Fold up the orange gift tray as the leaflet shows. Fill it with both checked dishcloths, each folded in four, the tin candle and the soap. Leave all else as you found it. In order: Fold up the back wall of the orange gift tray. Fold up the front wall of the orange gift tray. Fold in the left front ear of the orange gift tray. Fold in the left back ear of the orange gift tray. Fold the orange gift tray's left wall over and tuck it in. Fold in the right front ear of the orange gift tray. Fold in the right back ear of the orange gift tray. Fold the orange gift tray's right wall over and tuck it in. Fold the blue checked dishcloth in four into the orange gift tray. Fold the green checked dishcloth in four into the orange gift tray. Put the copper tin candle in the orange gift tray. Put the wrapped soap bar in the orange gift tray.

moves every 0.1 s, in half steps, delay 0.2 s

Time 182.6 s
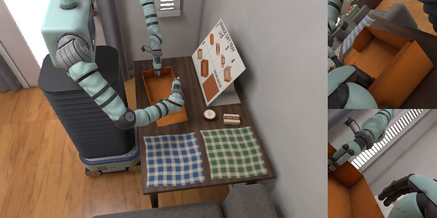C553 R515751481508580560512440579049t513508604i517571606m503570605e458704395 L488762515499600500483500599003t514471604i517455604m505455604e467664583

hold
hold
R488496492498500499500t499500500
R480496482496496498500
R479496475496494500500
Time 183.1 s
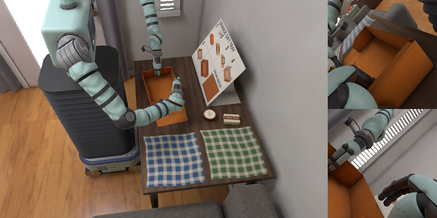C553 R515751481508580560512440579049t513509604i517571606m503570605e458704395 L488762515499600500483500599003t514471604i517455604m505455604e467664583

R481496474497494501500
R489496471497496501500
R496494465497496501500
R500492462
R502494459
